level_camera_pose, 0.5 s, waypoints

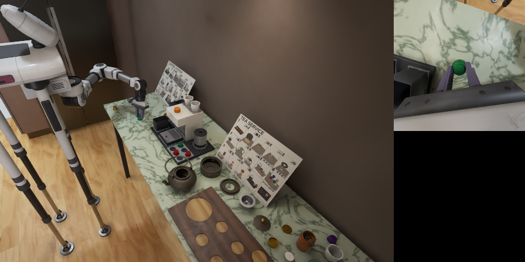R -356 883 1258, -10 98 -18, -89 -1 46, 29. Base. Camera 964, 3 62 78, 100 -4 0
R411721565490598482411499546029 B500500500

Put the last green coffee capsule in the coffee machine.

R439719525495598480402499518023
